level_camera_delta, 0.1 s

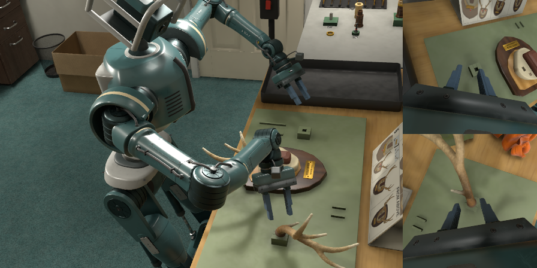R 118 1008 962, 10 86 -50, -96 -5 -28, 46. L 264 979 1480, 44 73 -52, -77 1 -64, 36. Base. Camera 1118, -6 60 80, 100 10 0

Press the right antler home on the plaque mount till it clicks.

R500500500 L506518516499485500500
